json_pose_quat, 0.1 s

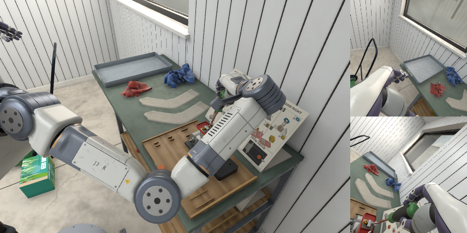R 375 -650 352, 46 11 -88, 77 45 45, 25, tips 15 27 124, 24 66 125, 6 68 125, -10 43 56, -22 42 51. L 517 273 437, 25 -72 -64, -91 -41 11, 96, tips 15 12 123, 21 -106 124, 4 -106 125, -13 -107 122, -28 -104 102. Camera -219 -630 739, 75 18 -63, 23 -97 0
{"right": {"position": [0.375, -0.650, 0.352], "rotation": [0.175, 0.496, 0.834, 0.168], "gripper": 0.025, "thumb": [0.015, 0.027, 0.124], "index": [0.024, 0.066, 0.125], "middle": [0.006, 0.068, 0.125], "ring": [-0.010, 0.043, 0.056], "little": [-0.022, 0.042, 0.051]}, "left": {"position": [0.517, 0.273, 0.437], "rotation": [0.268, 0.773, -0.473, 0.327], "gripper": 0.096, "thumb": [0.015, 0.012, 0.123], "index": [0.021, -0.106, 0.124], "middle": [0.004, -0.106, 0.125], "ring": [-0.013, -0.107, 0.122], "little": [-0.028, -0.104, 0.102]}}

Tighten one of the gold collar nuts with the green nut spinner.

{"right": {"position": [0.383, -0.646, 0.350], "rotation": [0.165, 0.525, 0.818, 0.165], "gripper": 0.010, "thumb": [0.016, 0.046, 0.119], "index": [0.022, 0.058, 0.123], "middle": [0.006, 0.056, 0.121], "little": [-0.022, 0.041, 0.051]}, "left": {"position": [0.518, 0.273, 0.437], "rotation": [0.268, 0.773, -0.472, 0.327]}}
